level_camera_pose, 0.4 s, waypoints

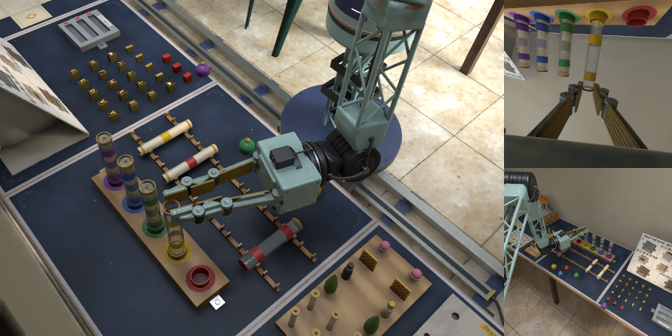R -89 710 460, -93 0 -37, 37 0 -93, 28. Base. Camera 896, 4 79 61, 100 -5 0
R478678365407500463537500407028 B500500500

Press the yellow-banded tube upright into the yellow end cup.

R478683365407500462538500407018
